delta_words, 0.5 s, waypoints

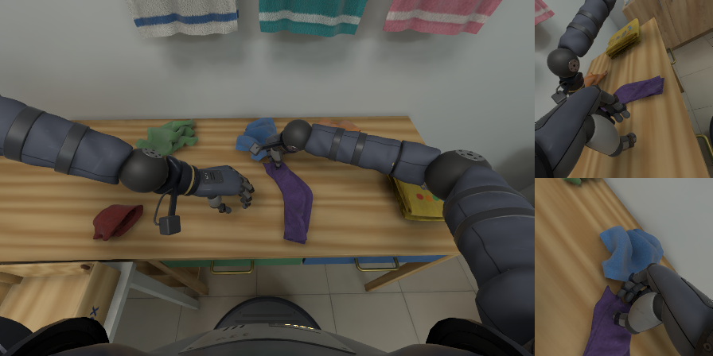R 23 560 467, 1 100 -4, -35 4 94, 23, tips 15 27 124, 21 66 126, 4 65 125, -13 65 122, -27 68 110. L -75 464 251, 13 99 4, -93 14 -35, 26, tips 15 -26 124, 21 -67 125, 4 -68 125, -13 -68 122, -28 -70 109. Base. Head 0 54. Camera 1357, 0 81 58, 100 0 0

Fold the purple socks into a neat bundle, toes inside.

R right 4 down 4 near 8 tipaway 0 close 18t501508500i500488499m500490500r500489500l500488500 L right 0 open 1t500500500i500499500m500501499r500500501l500500500
